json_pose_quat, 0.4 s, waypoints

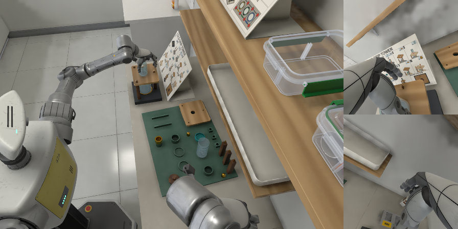R 657 -170 529, 0 0 -100, 100 0 0, 104, tips 9 -10 133, 25 112 135, 7 113 135, -11 113 131. L 379 762 266, 2 2 -100, -83 -56 -3, 87, tips 10 2 134, 25 -101 135, 6 -102 135, -11 -43 71. Base. Camera 510 -341 1200, 1 62 -78, 100 -1 0
{"right": {"position": [0.657, -0.170, 0.529], "rotation": [0.000, -0.707, -0.707, 0.002], "gripper": 0.104, "thumb": [0.009, -0.010, 0.133], "index": [0.025, 0.112, 0.135], "middle": [0.007, 0.113, 0.135], "ring": [-0.011, 0.113, 0.131]}, "left": {"position": [0.379, 0.762, 0.266], "rotation": [0.014, -0.883, 0.469, -0.001], "gripper": 0.087, "thumb": [0.010, 0.002, 0.134], "index": [0.025, -0.101, 0.135], "middle": [0.006, -0.102, 0.135], "ring": [-0.011, -0.043, 0.071]}, "base": [0.000, 0.000, 0.000]}

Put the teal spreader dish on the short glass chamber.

{"right": {"position": [0.658, -0.170, 0.529], "rotation": [0.001, -0.707, -0.707, 0.001]}, "left": {"position": [0.480, 0.647, 0.198], "rotation": [0.007, -0.859, 0.513, -0.002], "gripper": 0.083, "thumb": [0.010, -0.001, 0.134], "middle": [0.007, -0.101, 0.135]}}
